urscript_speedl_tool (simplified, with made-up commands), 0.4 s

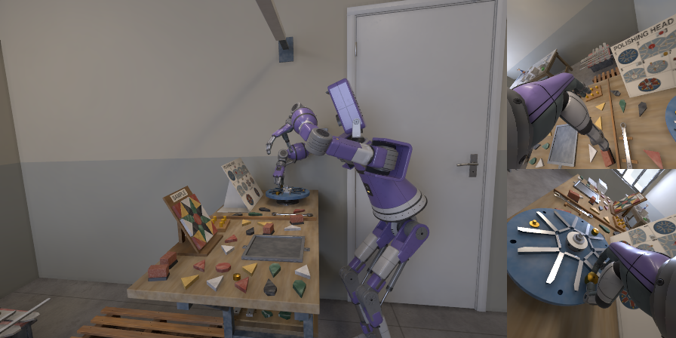R 157 406 1883, 0 100 1, -43 1 -90, 11, tips 16 29 107, 18 63 108, 6 45 63, -10 43 55. L 128 137 1511, 0 100 0, 99 0 14, 96, tips 15 12 123, 21 -106 124, 4 -106 125, -13 -107 122. Base. Camera 480, -1 15 99, 100 5 0

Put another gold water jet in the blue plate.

right: speedl(in_tool([-0.001, -0.007, 0.002, 0.01, -0.01, 1.58]), a=5)
right: rq_move(255)
right: set_thumb([0.000, 0.000, 0.000])
right: set_index([0.000, 0.000, 0.000])
right: set_middle([0.000, 0.000, 0.000])
right: set_ring([0.000, 0.000, 0.000])
left: speedl(in_tool([0.000, 0.000, 0.000, 0.00, 0.00, 0.00]), a=5)
left: rq_move(0)
left: set_thumb([0.000, 0.000, 0.000])
left: set_index([0.000, 0.000, 0.000])
left: set_middle([0.000, 0.000, 0.000])
left: set_ring([0.000, 0.000, 0.000])
set_base([0.000, 0.000, 0.000])
